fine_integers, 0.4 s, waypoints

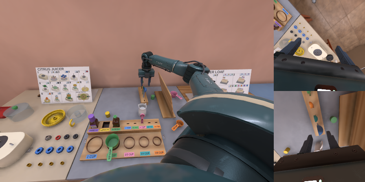R 515 -487 169, 0 0 -100, -56 -83 0, 45. L 420 332 401, -1 0 -100, 0 100 0, 110. Base. Head -40 38. Camera 96 -55 564, 61 -50 -61, -64 -77 0
51519,-48740,16881,-30033,9130,-24,4470,41980,33232,40136,-11,-31303,45,11000,0,0,0,-6902,6594

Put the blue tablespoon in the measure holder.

51442,-48704,9787,-30152,9030,56,4470,41981,33227,40131,-11,-31302,44,11000,-14,1,0,-6888,6594
